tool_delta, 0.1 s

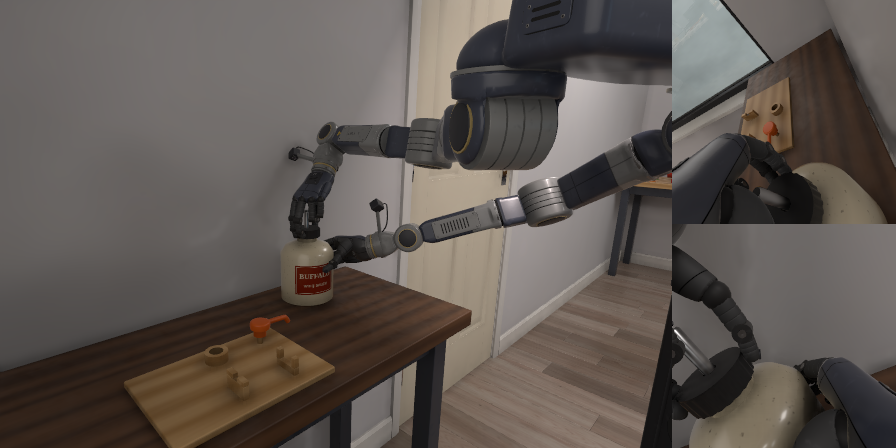R -48 325 973, -83 40 -37, -41 0 91, 96, tips 15 -20 119, 22 113 121, 4 112 123, -12 110 120, -28 103 103. L -67 241 962, 0 100 0, 45 0 90, 56, tips 15 -9 124, 23 -81 126, 6 -81 126, -10 -40 65, -21 -39 59. Base. Camera 415, 0 23 97, 100 -1 0

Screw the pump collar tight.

R500500501500500500500t500504501i500495502m500498501r500500500l500500500 L500500501500500531484t501490499i500505499m500505499r500500497l501500497 B500500500
